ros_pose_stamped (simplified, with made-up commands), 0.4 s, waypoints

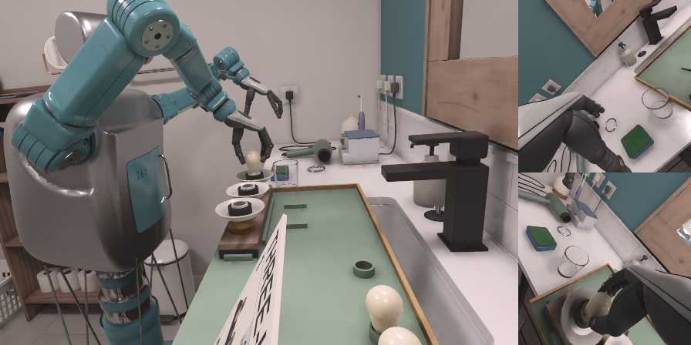R 425 53 150, 0 0 -100, 95 30 0, 37, tips 15 20 124, 25 72 126, 7 72 126. L 428 333 227, 0 0 -100, -100 0 0, 96, tips 15 12 123, 21 -106 124, 4 -106 125. Base. Camera 567 -836 368, -14 95 -28, 99 11 -9
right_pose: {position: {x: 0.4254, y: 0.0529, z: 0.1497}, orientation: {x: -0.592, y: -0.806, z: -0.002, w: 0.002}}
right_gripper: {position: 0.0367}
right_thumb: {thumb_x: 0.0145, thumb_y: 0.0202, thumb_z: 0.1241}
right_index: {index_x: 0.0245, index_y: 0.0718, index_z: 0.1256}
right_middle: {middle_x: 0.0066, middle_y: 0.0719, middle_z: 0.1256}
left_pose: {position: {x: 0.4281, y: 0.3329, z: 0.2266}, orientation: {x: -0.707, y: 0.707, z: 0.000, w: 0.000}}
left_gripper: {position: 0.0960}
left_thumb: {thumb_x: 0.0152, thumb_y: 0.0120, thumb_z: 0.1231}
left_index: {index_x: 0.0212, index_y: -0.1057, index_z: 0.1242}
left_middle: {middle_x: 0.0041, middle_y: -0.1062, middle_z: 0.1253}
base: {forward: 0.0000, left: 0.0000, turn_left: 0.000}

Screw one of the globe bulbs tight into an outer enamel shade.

right_pose: {position: {x: 0.4256, y: 0.0542, z: 0.1497}, orientation: {x: -0.868, y: -0.497, z: -0.002, w: 0.005}}
right_gripper: {position: 0.0217}
right_thumb: {thumb_x: 0.0164, thumb_y: 0.0362, thumb_z: 0.1207}
right_index: {index_x: 0.0231, index_y: 0.0635, index_z: 0.1241}
right_middle: {middle_x: 0.0060, middle_y: 0.0641, middle_z: 0.1230}
left_pose: {position: {x: 0.4281, y: 0.3332, z: 0.2266}, orientation: {x: -0.707, y: 0.707, z: 0.000, w: 0.000}}
